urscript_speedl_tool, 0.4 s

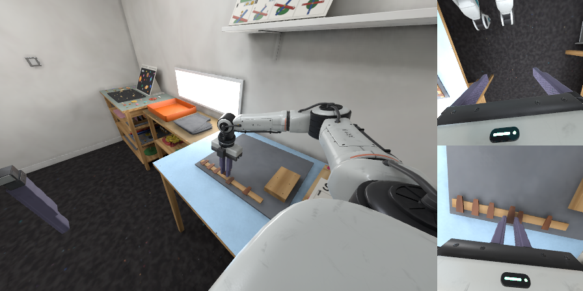R 33 499 491, 0 100 1, 78 0 -62, 21. L -331 266 84, 0 100 0, -71 0 -71, 128. Base. Head -45 35. Camera 1353, 0 57 82, 100 0 0

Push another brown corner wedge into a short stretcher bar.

speedl(in_tool([0.079, 0.222, -0.026, 0.01, -0.01, -0.76]), a=5) # right
rq_move(255) # right
speedl(in_tool([0.000, 0.000, 0.000, 0.00, 0.00, 0.00]), a=5) # left
rq_move(0) # left
set_base([0.000, 0.000, 0.000])
set_head([0.00, 0.00])
